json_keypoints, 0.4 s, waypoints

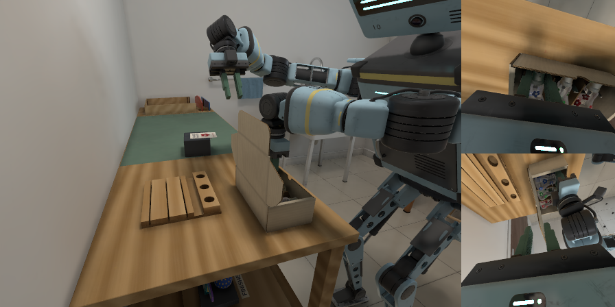R 633 -142 290, -1 57 -82, -100 0 0, 24. L 535 -71 55, 0 -1 -100, 1 100 -1, 25. Base. Camera 835 487 375, -27 -89 -38, -96 29 0
{"right": {"points": [633.3, -211.2, 387.9, 654.8, -142.2, 289.6, 610.6, -142.3, 289.8]}, "left": {"points": [534.3, -70.2, 175.0, 534.6, -48.6, 54.8, 534.4, -93.5, 55.1]}, "base": [0.0, 0.0, 0.000]}

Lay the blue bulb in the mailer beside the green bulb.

{"right": {"points": [633.4, -211.3, 387.7, 654.9, -142.3, 289.4, 610.6, -142.4, 289.7]}, "left": {"points": [534.5, -70.0, 157.8, 535.1, -40.9, 37.6, 534.8, -100.8, 38.0]}, "base": [0.2, -0.2, 0.000]}
